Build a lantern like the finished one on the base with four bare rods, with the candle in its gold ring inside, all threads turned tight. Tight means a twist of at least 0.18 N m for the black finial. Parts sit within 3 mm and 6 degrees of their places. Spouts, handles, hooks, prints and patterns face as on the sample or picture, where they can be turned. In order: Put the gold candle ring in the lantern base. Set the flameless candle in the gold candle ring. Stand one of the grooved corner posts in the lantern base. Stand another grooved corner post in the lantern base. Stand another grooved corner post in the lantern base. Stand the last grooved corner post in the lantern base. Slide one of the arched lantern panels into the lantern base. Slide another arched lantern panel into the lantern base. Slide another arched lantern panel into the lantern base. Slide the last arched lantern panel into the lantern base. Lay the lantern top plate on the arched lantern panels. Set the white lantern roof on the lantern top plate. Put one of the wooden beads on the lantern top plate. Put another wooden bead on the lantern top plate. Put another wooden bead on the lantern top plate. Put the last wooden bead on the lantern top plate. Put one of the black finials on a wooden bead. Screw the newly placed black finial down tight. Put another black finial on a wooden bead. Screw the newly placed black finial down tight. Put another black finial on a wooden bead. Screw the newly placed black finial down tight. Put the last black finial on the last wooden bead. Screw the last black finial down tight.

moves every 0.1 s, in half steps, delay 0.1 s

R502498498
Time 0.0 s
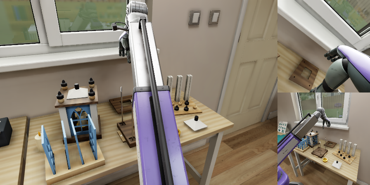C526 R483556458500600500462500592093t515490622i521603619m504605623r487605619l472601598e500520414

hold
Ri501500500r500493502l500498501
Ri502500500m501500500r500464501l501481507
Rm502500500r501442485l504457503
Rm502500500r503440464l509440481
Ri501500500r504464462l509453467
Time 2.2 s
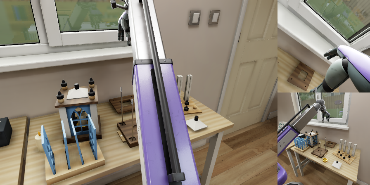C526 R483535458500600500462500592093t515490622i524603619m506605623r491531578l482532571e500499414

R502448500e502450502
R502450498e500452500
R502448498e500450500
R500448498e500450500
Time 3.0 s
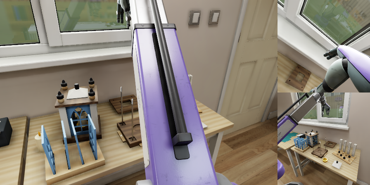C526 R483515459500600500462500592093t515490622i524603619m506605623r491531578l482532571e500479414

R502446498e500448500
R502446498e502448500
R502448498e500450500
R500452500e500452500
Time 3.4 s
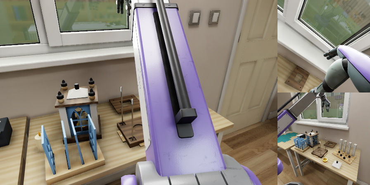C526 R483506458500600500462500592093t515490622i524603619m506605623r491531578l482532571e500471414

R500452498e500454500
R502452498e500454500
R502450498e502452500
R502448498e500450500
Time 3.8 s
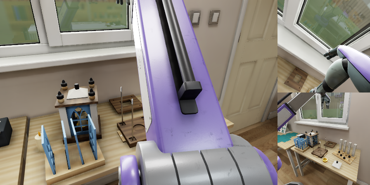C526 R483495459500600500462500592093t515490622i524603619m506605623r491531578l482532571e500459414

R500450498e500452500
R502450498e500452500
R502450500e502452502
R502448498e500450500
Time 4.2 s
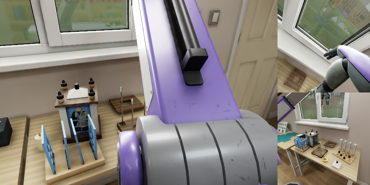C526 R483487459500600500462500592093t515490622i524603619m506605623r491531578l482532571e500452414

R502448498e500450500
R502448498e500450500
R502450498e500452500
R500450498e500452500
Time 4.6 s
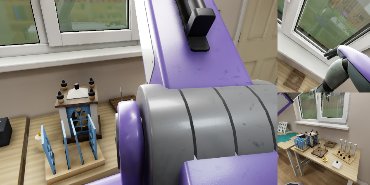C526 R483477459500600500462500592093t515490622i524603619m506605623r491531578l482532571e500442414

R500452498e500454500
R502454498e500456500
R502460498e500462500
R502468498e500468500
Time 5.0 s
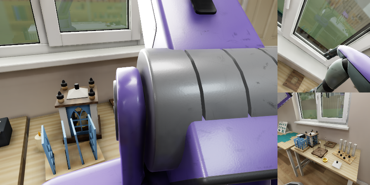C526 R483468458500600500462500592093t515490622i524603619m506605623r491531578l482532571e500433414

R502476500e500476500
R502482500
hold
Re498496500
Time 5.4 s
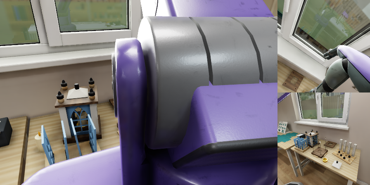C526 R483464459500600500462500592093t515490622i524603619m506605623r491531578l482532571e500428414

hold
hold
hold
hold
B499498500
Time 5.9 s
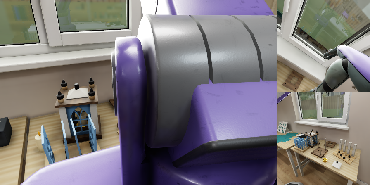C526 R483464459500600500462500592093t515490622i524603619m506605623r491531578l482532571e500428414

B497491500
B495480500
R508498498 B492468500
B488459500
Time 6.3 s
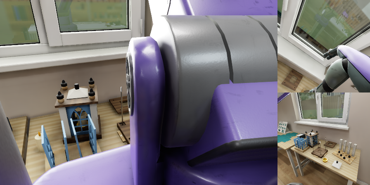C526 R491464460500600500462500592093t515490622i524603619m506605623r491531578l482532571e508428415

B486451500
B484444500
B483439500
B482436500
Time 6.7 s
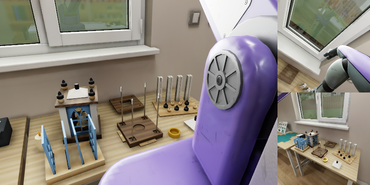C526 R515464462500600500462500592093t515490622i524603619m506605623r491531578l482532571e532428418

B482436500
B482437500
B484442500
B485446500
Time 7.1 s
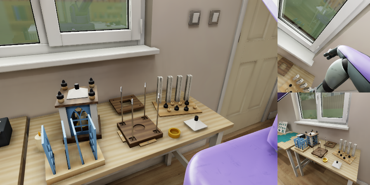C526 R543464466500600500462500592093t515490622i524603619m506605623r491531578l482532571e560428421

B487454500
B489463500
B493474500
B496484500
